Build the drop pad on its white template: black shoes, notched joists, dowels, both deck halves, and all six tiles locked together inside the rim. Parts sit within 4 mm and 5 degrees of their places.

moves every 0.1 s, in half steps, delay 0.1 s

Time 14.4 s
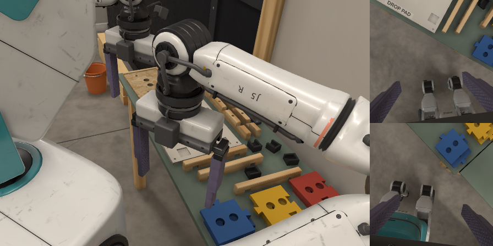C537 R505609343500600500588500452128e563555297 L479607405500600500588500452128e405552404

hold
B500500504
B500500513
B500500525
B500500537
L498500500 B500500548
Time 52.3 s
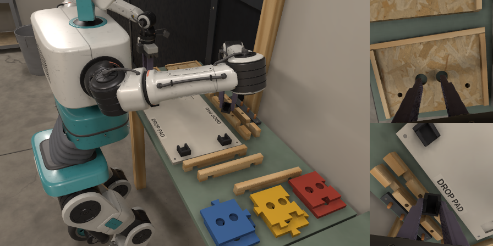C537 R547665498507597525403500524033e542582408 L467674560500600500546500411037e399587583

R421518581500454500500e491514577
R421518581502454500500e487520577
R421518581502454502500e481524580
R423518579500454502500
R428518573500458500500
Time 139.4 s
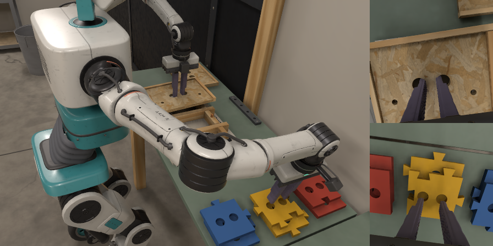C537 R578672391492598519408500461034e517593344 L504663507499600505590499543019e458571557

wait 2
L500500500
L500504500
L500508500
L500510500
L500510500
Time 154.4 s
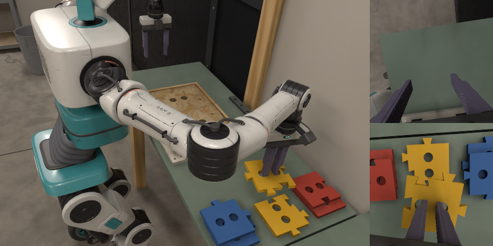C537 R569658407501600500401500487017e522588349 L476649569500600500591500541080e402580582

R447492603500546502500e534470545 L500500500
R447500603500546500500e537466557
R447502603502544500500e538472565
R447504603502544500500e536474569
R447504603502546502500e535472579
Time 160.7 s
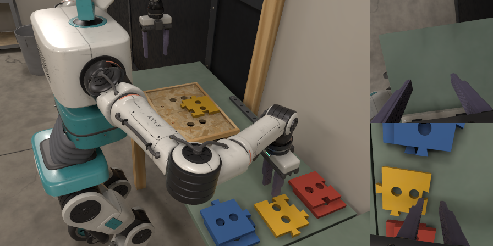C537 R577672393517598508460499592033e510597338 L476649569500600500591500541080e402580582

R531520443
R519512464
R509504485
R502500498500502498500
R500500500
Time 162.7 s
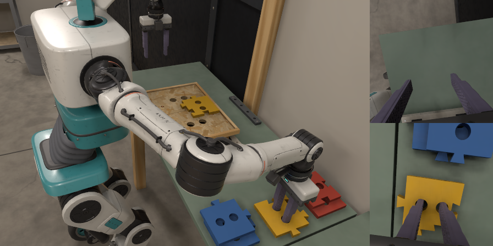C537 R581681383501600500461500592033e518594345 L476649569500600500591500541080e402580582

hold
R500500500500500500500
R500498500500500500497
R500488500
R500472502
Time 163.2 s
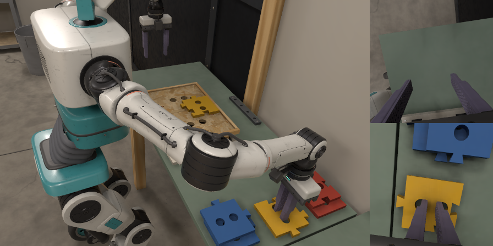C537 R580680383500600500461500592017e518594345 L476649569500600500591500541080e402580582

R493444511500500500508
R484422522
R466412541502500502500
R449416561
R438438574502498502500
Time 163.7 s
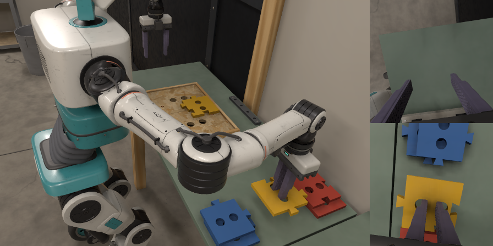C537 R573660392500600501461499592017e516593343 L476649569500600500591500541080e402580582

R431464584
R426484589504500504500
R426496589
R426500589504500504500
R426500589e529480532
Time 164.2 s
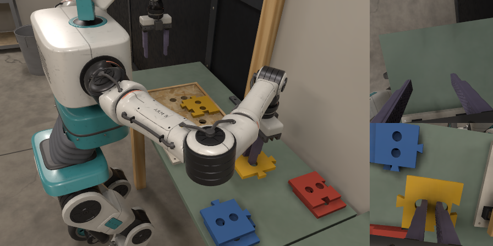C537 R554655416499600503460497592017e520590347 L476649569500600500591500541080e402580582

R426500589504500502500e532472539
R428500589504500502500e534470545
R428500589504498504500
R428500591504498504500
R426500589504500502500
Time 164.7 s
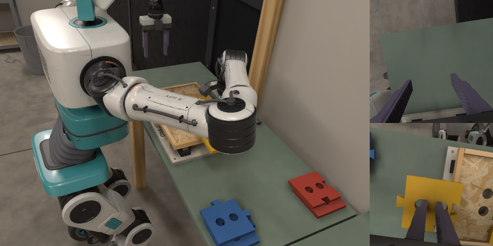C537 R533655441497600505460494591017e531582362 L476649569500600500591500541080e402580582

R426502589504500502500
R428506589504500504500e532474594
R428508591506500503500e527476598
R428508591e521480605
R428508589504500502500e514488611
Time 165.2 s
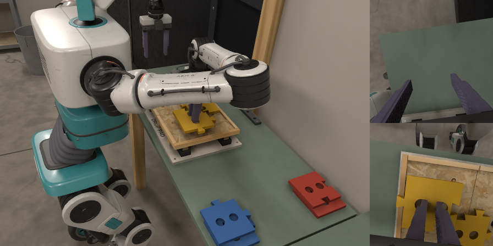C537 R513657465496600509460491591017e539576390 L476649569500600500591500541080e402580582

R435508580504500502500e505492602
R446508569504498502500e498494587
R462506550
R477502530
R489500515
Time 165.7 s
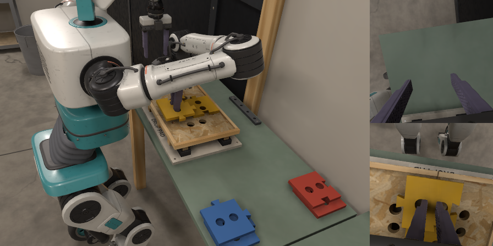C537 R500659481495599510459489591017e539574411 L476649569500600500591500541080e402580582

hold
hold
hold
R500504498
R500510498502500500500
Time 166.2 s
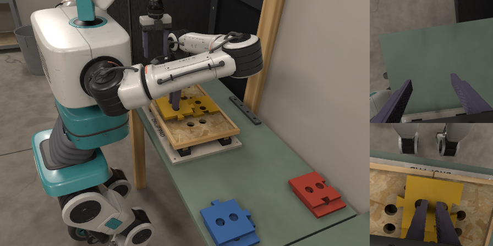C537 R500660482495599511459488591017e540574412 L476649569500600500591500541080e402580582

R502512498
R502508498
R502504498
R502502496498500500500
R502504496492500497500
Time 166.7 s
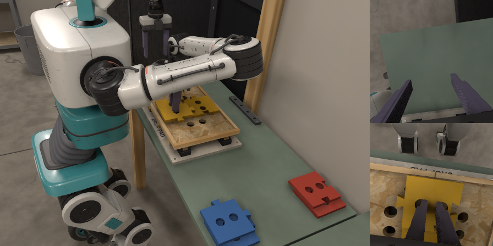C537 R500662481495599511459488590017e540576411 L476649569500600500591500541080e402580582

R500506500485500493500
R498508502485500493500
R500506502490500495500
R500504500494500497500
hold
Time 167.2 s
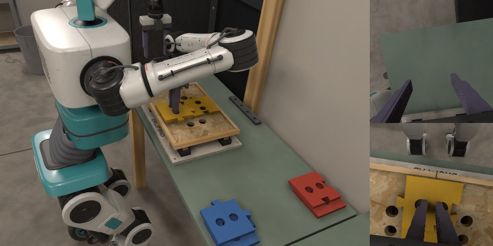C537 R500663481500600500459500591017e538574420 L476649569500600500591500541080e402580582

hold
hold
R500502502
R500506502
R500508502
R500508500500500500516
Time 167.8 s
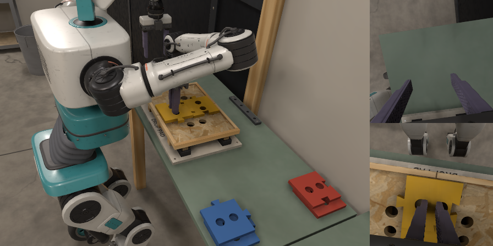C537 R500665482500600500459500591017e538575421 L476649569500600500591500541080e402580582

hold
hold
hold
hold
hold
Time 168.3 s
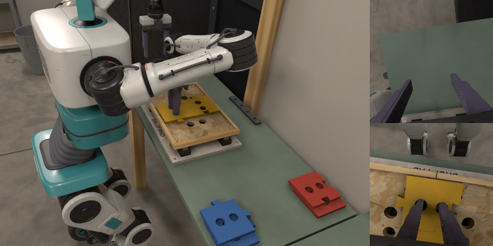C537 R500665482500600500459500591033e538575421 L476649569500600500591500541080e402580582

hold
R500494500
R500486500
R500472500
R502464500
R511470493500496502500
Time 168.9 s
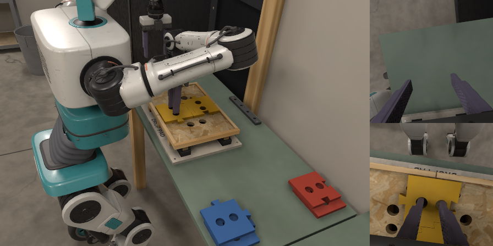C537 R500660481500600500459500591033e538573419 L476649569500600500591500541080e402580582

R525482484498490502500
R547492468498482502500
R568498454498472502500
R585502442496466504500e512516413
R597502435496462504500e506518409
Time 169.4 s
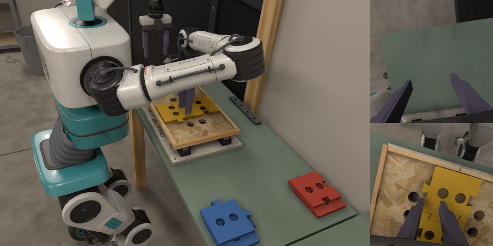C537 R515657471497600498441500581033e540575402 L476649569500600500591500541080e402580582

R600500433496460502500e501518416
R600500431496458502500e495518426
R602500433494458503500
R602500433494458503500
R600504433494458501500
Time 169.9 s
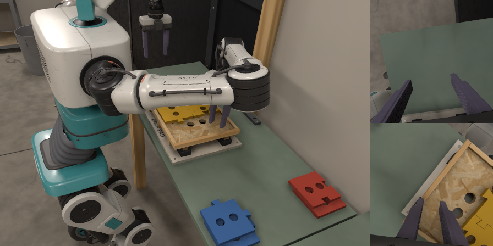C537 R543657452495600493415499552033e539581382 L476649569500600500591500541080e402580582

R600508433494458501500
R600514433494458501500
R600520433494458501500e497510484
R600524433494458499500e497508488
R603522435496460498500e499510494
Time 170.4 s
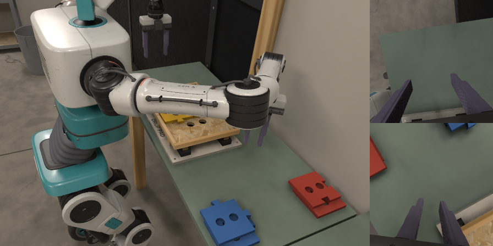C537 R571662433497599487401499515033e538585376 L476649569500600500591500541080e402580582

R603522435496460498500
R603522435494458499500
R602524433494458497500
R601524435494458497500
R591522444496462496500
